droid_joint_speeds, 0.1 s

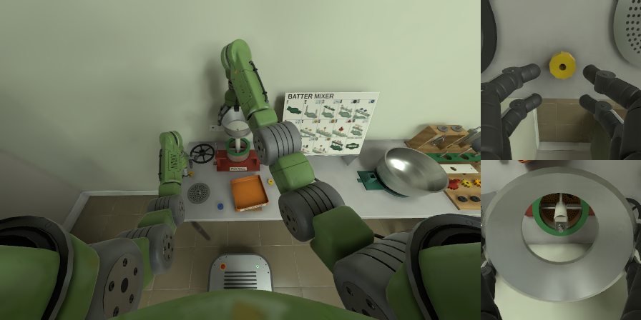R joints -20 57 32 23 120 148 49, 653 11 335, 0 0 -100, -2 100 0, 126, tips 19 -79 143, 18 77 144, -18 77 144, -18 -79 143. L joints 11 23 13 62 139 120 128, 574 297 40, 0 0 -100, -100 -1 0, 43, tips 19 30 147, 18 -29 147, -18 -29 147, -18 30 147. Torso joints 833. Base. Head 0 55. Camera 108 1 809, 57 0 -82, 0 -100 0

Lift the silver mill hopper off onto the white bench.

[0.00, 0.01, 0.00, -0.01, 0.00, 0.00, 0.00, 0.01, 0.000, 0.000, 0.000, 0.000, 0.000, 0.000, 0.000, 0.000, 0.000, 0.000, 0.000, 0.000, 0.00, 0.00, 0.00, 0.00, 0.00, 0.00, 0.00, 0.66, 0.000, 0.000, 0.000, 0.000, 0.000, 0.000, 0.000, 0.000, 0.000, 0.000, 0.000, 0.000, 0.000, 0.000, 0.000, 0.00, 0.00, 0.00]
